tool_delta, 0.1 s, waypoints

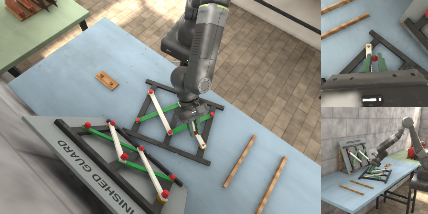R 168 645 179, 28 76 -59, -90 0 -43, 16. Camera 1564, 5 91 40, 100 -5 0

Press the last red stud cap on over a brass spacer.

R518481526505500495484
